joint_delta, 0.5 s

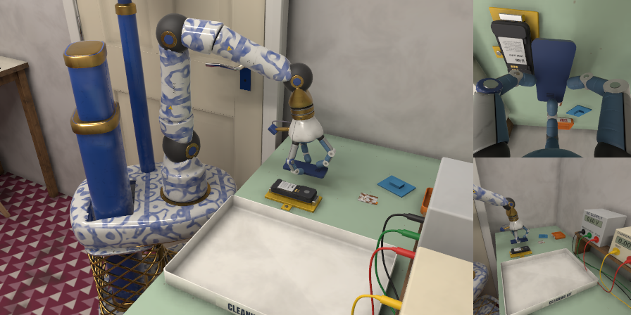R joints -34 -5 -57 116 -10 55 -46, 400 -185 70, 17 -15 -97, 89 46 8, 45, tips 0 -35 136, 27 18 134, -21 12 130. Torso joints 291. Base. Camera 53 -1119 698, 13 84 -52, 99 -16 -1

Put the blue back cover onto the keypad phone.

R539475456544471464446485t500506498i495492497m500500500 B500500500
